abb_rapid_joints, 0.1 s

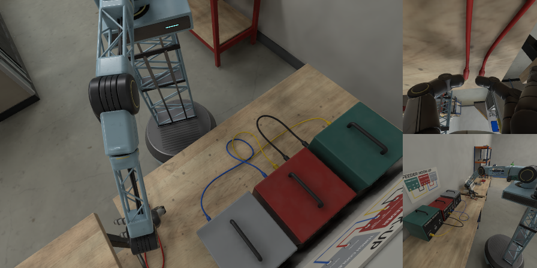R joints 6 89 -3 47 -11 71 77, 772 -163 897, -47 -18 -86, 23 -97 8, 21, tips 0 -23 158, 30 124 157, 0 21 160, -30 125 157. Torso joints 835. Base. Camera 1019 142 1952, -47 1 -88, 22 97 -11
MoveAbsJ [6.3,89.4,-3.3,46.7,-10.9,71.4,77.0], vmax, fine, tool0;
g_MoveTo 21.2;
Set_thumb [0.0,-23.4,158.0];
Set_index [30.3,124.5,157.1];
Set_middle [0.0,21.1,160.1];
Set_ring [-30.3,124.6,156.9];
Set_torso [835.4];
Set_base [0.0,0.0,0.0];

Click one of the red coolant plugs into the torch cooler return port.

MoveAbsJ [5.6,91.5,-3.6,44.3,-11.4,72.1,76.6], vmax, fine, tool0;
g_MoveTo 21.0;
Set_thumb [0.0,-23.6,158.0];
Set_index [30.3,124.6,157.2];
Set_middle [0.0,20.7,160.3];
Set_ring [-30.3,124.1,157.7];
